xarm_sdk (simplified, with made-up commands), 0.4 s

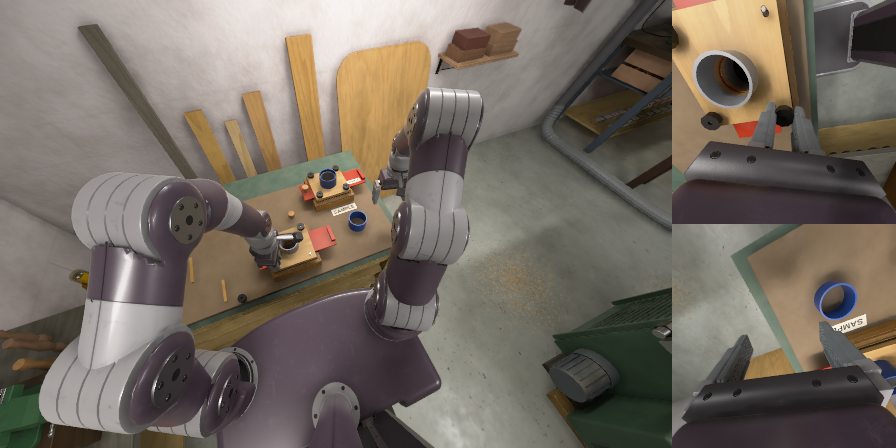R 404 -390 998, 1 0 -100, 23 97 0, 94. L 335 44 956, 0 0 -100, -93 36 0, 25. Base. Camera 7 -28 1615, 50 -20 -84, -37 -93 0
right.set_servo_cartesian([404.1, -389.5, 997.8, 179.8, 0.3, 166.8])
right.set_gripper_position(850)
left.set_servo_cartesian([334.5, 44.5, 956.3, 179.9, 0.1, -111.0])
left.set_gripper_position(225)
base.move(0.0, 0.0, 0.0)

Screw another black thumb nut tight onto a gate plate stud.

right.set_servo_cartesian([404.1, -389.6, 997.8, 179.9, 0.3, 166.8])
left.set_servo_cartesian([334.1, 44.6, 951.3, 179.8, 0.1, -67.1])
left.set_gripper_position(0)
base.move(-0.2, 0.0, 0.0)
